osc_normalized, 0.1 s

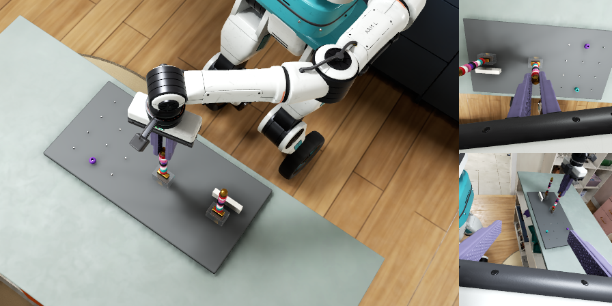R 365 -299 387, 21 80 -57, 98 -18 10, 128. L 606 106 184, 1 0 -100, 38 -92 0, 15. Camera 961 460 1344, -35 -20 -91, -69 72 11

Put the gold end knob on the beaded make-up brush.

[0.000, 0.000, 0.000, 0.000, 0.000, 0.000, -1.00, 0.000, 0.000, -0.009, 0.000, 0.000, 0.000, 1.00]
